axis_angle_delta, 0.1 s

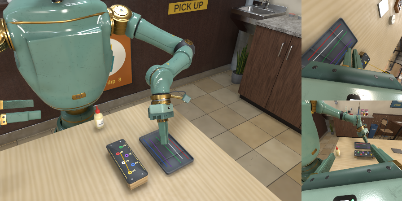R 456 -168 243, -6 96 -26, 95 13 27, 110. L 586 181 76, 56 -20 -80, 49 -70 52, 6. Camera 1029 -121 607, -72 40 -57, 48 88 1

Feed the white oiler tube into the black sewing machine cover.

right position: 0.0 0.0 0.0
left position: -0.4 2.2 -0.7; rotation: 0.78 -0.10 -0.61 22.2; gripper: 0.8
